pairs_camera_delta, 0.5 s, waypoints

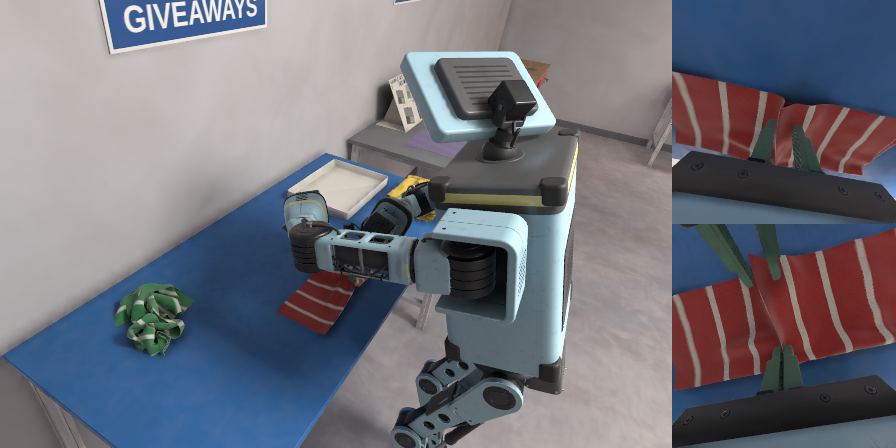R 51 158 1288, -32 70 64, 50 -45 74, 2. L -45 124 1325, 16 89 43, 49 -45 75, 24. Base. Camera 1694, 8 -83 -56

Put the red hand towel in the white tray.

R: position x=+0 y=+0 z=+0 grip=+3 | L: position x=-1 y=+22 z=+15 rotation rx=-0.2 ry=+0.2 rz=+0.0 grip=+65 | base forward=+0 left=+0 turn_left=+0.0
